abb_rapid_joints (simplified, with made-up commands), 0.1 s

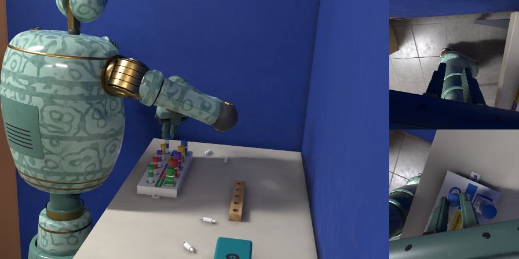R joints 66 40 -74 120 94 -96 39, 410 -98 100, 13 27 -95, 90 -43 0, 21. L joints 97 53 -94 121 123 -107 -66, 400 221 176, 0 1 -100, 22 -98 -1, 28. Torso joints 373. Base. Camera -1013 -1267 731, 77 56 -31, 61 -79 5
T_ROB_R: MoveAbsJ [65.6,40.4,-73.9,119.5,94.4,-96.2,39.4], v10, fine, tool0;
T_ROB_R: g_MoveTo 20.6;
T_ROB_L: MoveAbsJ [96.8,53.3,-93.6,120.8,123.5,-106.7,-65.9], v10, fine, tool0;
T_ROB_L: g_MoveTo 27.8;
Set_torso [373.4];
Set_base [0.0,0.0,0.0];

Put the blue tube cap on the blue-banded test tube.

T_ROB_R: MoveAbsJ [65.5,40.0,-74.0,119.1,94.1,-96.1,39.4], v20, fine, tool0;
T_ROB_R: g_MoveTo 0.0;
Set_base [-0.1,0.0,0.0];
